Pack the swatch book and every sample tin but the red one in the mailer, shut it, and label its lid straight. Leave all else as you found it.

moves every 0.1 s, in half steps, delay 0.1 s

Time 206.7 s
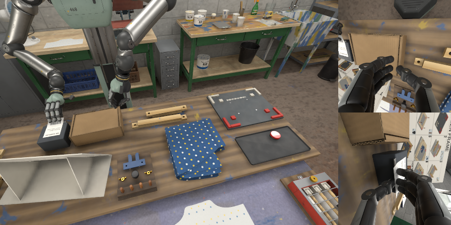C545 R350659398520542412510409459000t500496643i523513647m500510643r477513647e270600491 L435639408467594492591534522006t500512645i523490647m500489646r477489647e497538470

hold
R500498500
hold
hold
R499492507
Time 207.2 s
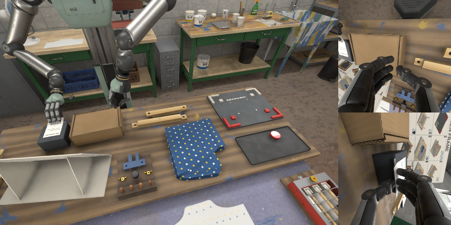C545 R350658398521542412510409459000t500496643i523513647m500510643r477513647e270600491 L435639408467594492591534522006t500512645i523490647m500489646r477489647e497538470

R498482517500498500500
R496470529
R495458533
R495446533501500501500
R495434533506500502500
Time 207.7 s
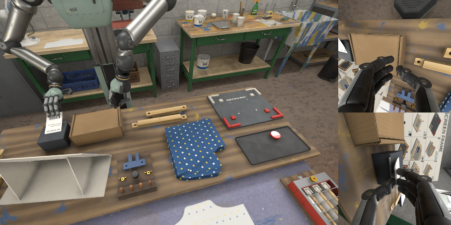C545 R349652403521543412510409459000t500496643i523513647m500510643r477513647e266597493 L435639408467594492591534522006t500512645i523490647m500489646r477489647e497538470

R496420531511498502500
R502412528516494503500
R524422518516480506500
R547444504512462508500e457410437
R560468492507450507500e467408428
